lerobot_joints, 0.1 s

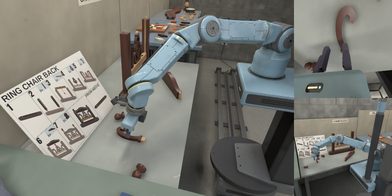R joints -34 77 25 49 -57 63 -133, 599 468 51, 18 -2 -98, -4 -100 1, 34. Torso joints 515. Base. Camera 386 1045 573, 22 -82 -53, -96 -27 1
{"j1.pos": -33.9, "j2.pos": 77.2, "j3.pos": 24.8, "j4.pos": 49.3, "j5.pos": -56.8, "j6.pos": 63.0, "j7.pos": -132.8, "grip.pos": 47, "t1.pos": 514.8, "forward.pos": 0.0, "left.pos": 0.0, "turn_left.pos": 0.0}

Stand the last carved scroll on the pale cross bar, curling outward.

{"j1.pos": -33.8, "j2.pos": 77.4, "j3.pos": 24.9, "j4.pos": 49.3, "j5.pos": -56.7, "j6.pos": 62.6, "j7.pos": -132.7, "grip.pos": 47, "t1.pos": 514.7, "forward.pos": 0.0, "left.pos": 0.0, "turn_left.pos": 0.0}
